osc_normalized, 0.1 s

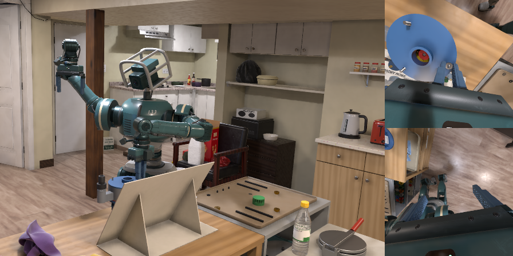R 297 -292 467, 0 0 -100, 0 -100 0, 110. L 550 153 170, 1 -1 -100, -92 39 -1, 16. Base. Camera 1984 637 652, -97 -19 -18, -20 98 5

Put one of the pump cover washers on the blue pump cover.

[0.000, 0.000, 0.000, 0.000, 0.000, 0.000, -1.00, 0.000, 0.000, 0.000, 0.000, 0.000, 0.000, 0.81, 0.000, 0.000, 0.000]
